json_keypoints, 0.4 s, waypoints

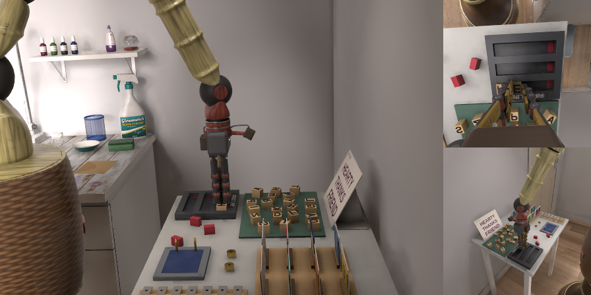R 561 14 43, 0 -1 -100, 39 92 -1, 20. Base. Camera 178 -1300 550, 27 92 -27, 95 -30 -6
{"arm": {"points": [561.2, 15.2, 162.7, 553.4, -3.8, 42.8, 568.9, 32.8, 42.6]}, "base": [0.0, 0.0, 0.000]}

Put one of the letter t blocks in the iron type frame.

{"arm": {"points": [560.8, 14.8, 169.7, 552.3, -5.8, 49.7, 569.3, 34.5, 49.6]}, "base": [0.1, 0.1, 0.000]}
